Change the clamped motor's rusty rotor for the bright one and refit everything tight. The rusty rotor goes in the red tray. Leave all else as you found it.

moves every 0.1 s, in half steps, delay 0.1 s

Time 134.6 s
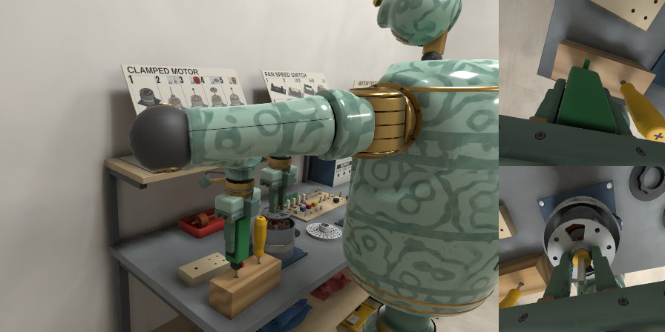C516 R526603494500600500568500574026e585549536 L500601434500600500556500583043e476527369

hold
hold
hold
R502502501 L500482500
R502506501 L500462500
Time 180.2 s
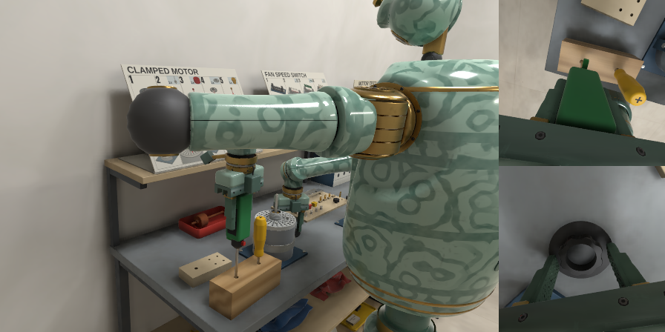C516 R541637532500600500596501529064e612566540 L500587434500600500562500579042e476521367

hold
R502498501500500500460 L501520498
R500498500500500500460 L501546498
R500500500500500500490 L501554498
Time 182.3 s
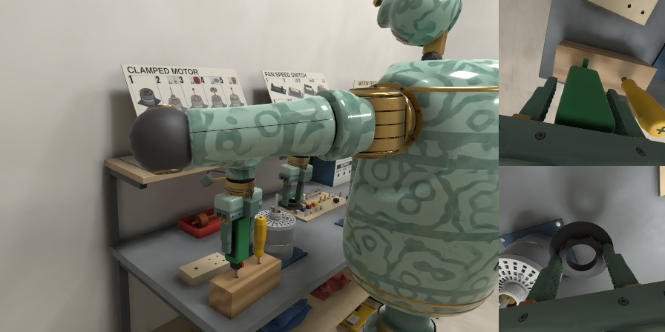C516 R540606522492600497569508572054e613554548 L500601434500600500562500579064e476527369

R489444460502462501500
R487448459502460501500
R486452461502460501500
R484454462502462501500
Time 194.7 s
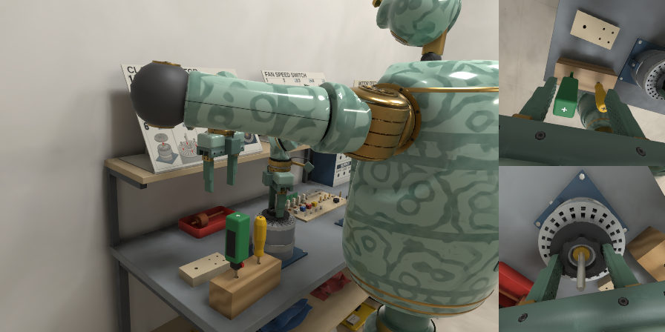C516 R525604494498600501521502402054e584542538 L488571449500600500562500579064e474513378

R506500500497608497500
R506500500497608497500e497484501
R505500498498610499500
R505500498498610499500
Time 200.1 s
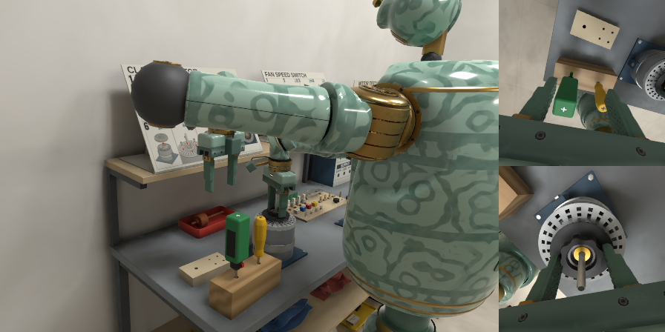C516 R526604494500600500464500593054e588559532 L488571449500600500562500579064e474513378

R501500498501610498500
R501500498501608498500e499484508
R502500501501610498500
R502500501501610498500
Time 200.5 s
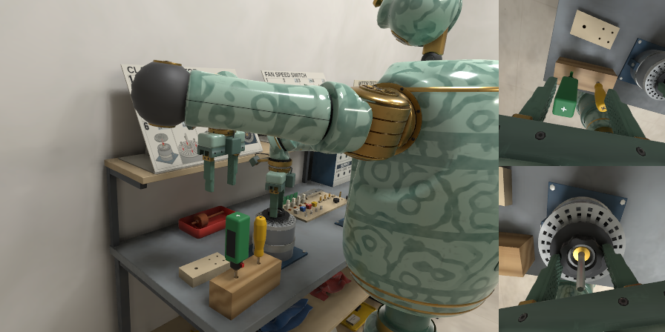C516 R526604494500600499541501591054e587555534 L488571449500600500562500579064e474513378

R502500501501610498500
R502500501501610498500e496484505
R502500501501610496500
R502500501501610496500
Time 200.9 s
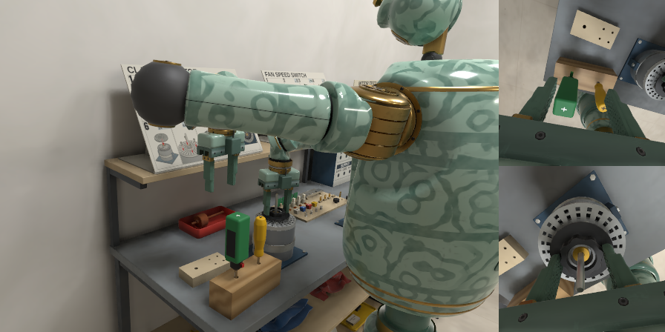C516 R526604494499600499594501533054e586551535 L488571449500600500562500579064e474513378

R504500501501608496500
R504500501499610496500
R504500501499610496500e494484504
R504500501499610496500
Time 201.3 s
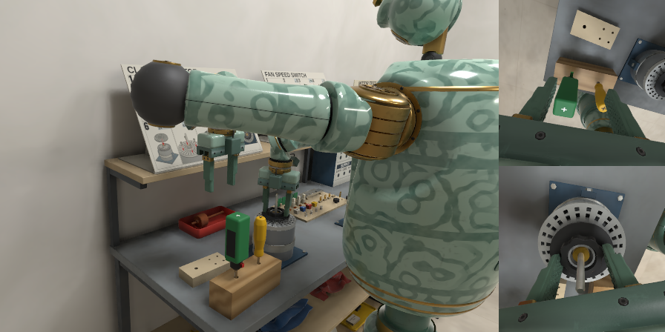C516 R525604494498600500590502456054e586547537 L488571449500600500562500579064e474513378

R504500501499610496500
R506498502499608496500
R506498502498608495500
R506498500497610497500e495484502
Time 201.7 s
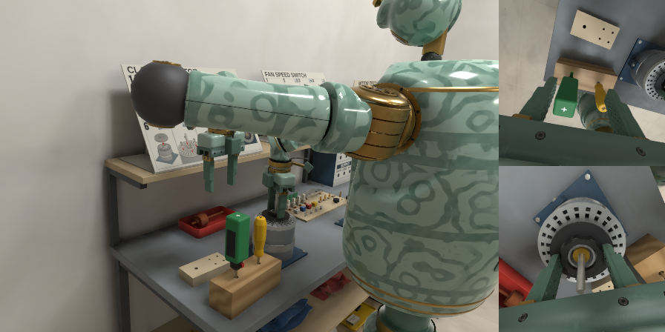C516 R525604494498600501531502405054e584543538 L488571449500600500562500579064e474513378

R506498500497610497500
R504498499497608497500
R504498499499610497500
R504498499498610499500
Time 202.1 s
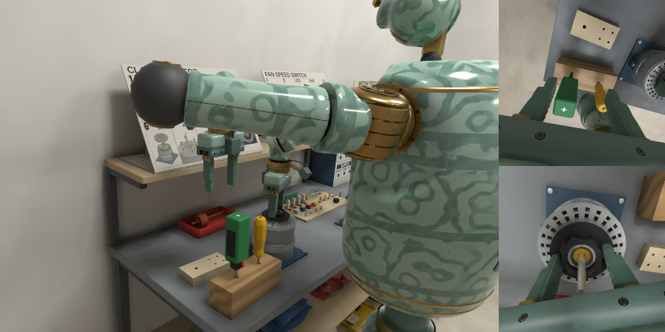C516 R525604494500600501454501411054e583539538 L488571449500600500562500579064e474513378

R505498498498610499500
R505498498498608499500e497484501
R505498498498584499500
R505498498498542499500
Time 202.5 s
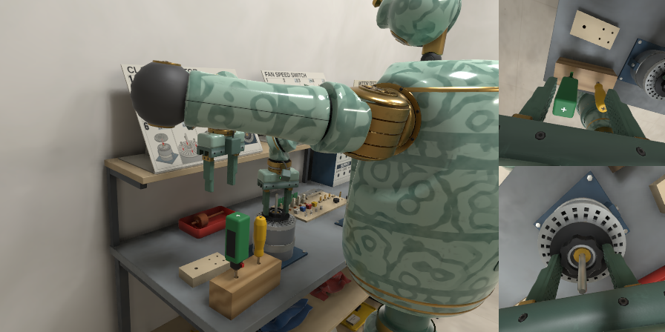C516 R526605494500600501404500471054e582534538 L488571449500600500562500579064e474513378

hold
hold
R503498497500500500510
hold
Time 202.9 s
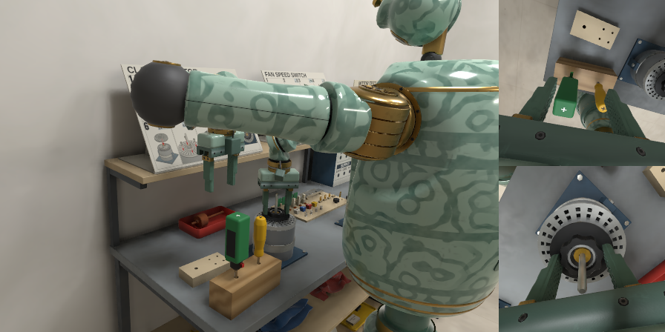C516 R526605494500600501402500481054e581533538 L488571449500600500562500579064e474513378

hold
hold
R500500500498492499500
R500500500498454499500
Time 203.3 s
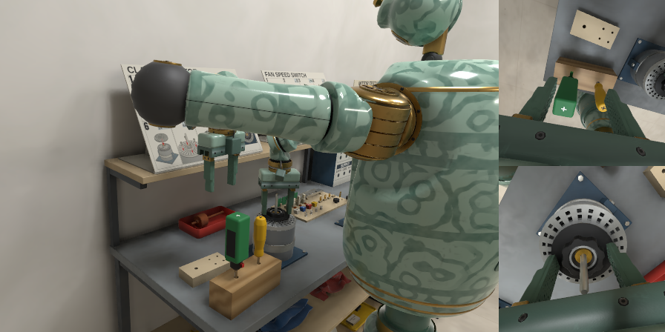C516 R526604494500600501402500481064e581533538 L488571449500600500562500579064e474513378

R502498501500414500500
R502498501499394502500
R501500498499390502500
R501500498499390502500
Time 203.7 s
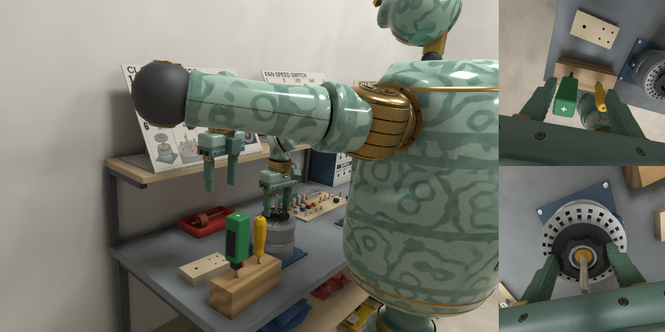C516 R526604494500600500430500428064e582536538 L488571449500600500562500579064e474513378

R500500500500390500500e506526496
R500500500500390500500
R501500498499390502500
R501500498499392502500
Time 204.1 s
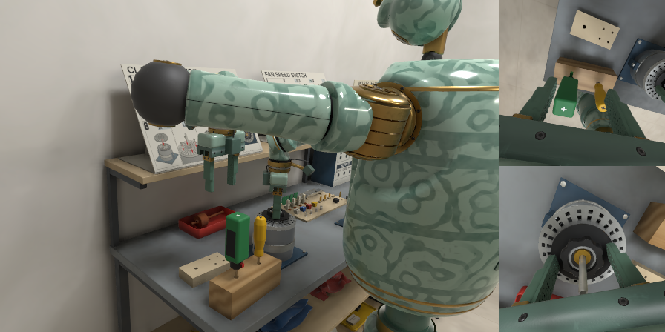C516 R526604494500600500504500400064e584541538 L488571449500600500562500579064e474513378

R502500501499392502500
R500498500499392502500
R500498500501390503500e506524496
R500500500501390503500
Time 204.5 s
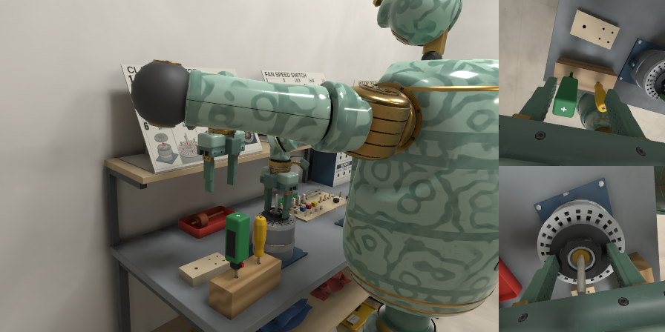C516 R526604494499600499574500433064e585545537 L488571449500600500562500579064e474513378

R503500499500392500500
R502500501500392500500
R501500498499390502500
R501500498499390502500
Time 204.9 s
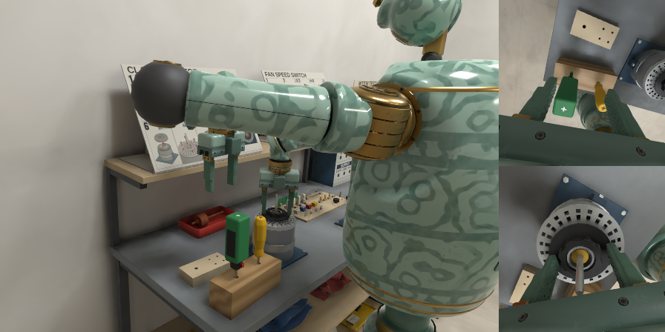C516 R526604494500600499600500506064e586549536 L488571449500600500562500579064e474513378

R500498500499390502500e505522491
R500500500499392502500
R503500499499392502500
R503500499499390502500
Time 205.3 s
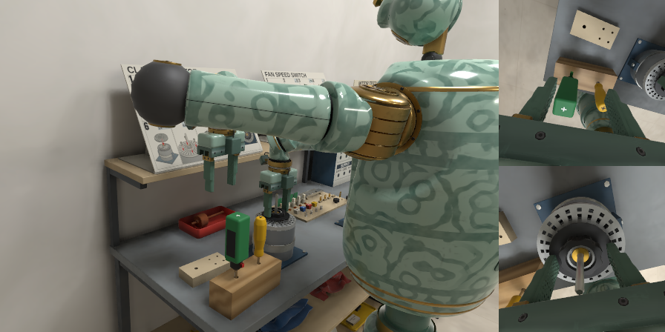C516 R526604494500600499565501576064e587553535 L488571449500600500562500579064e474513378

R500500500500392500500
R500498500499392502500e502520488
R501498498499390502500
R502500501499392502500
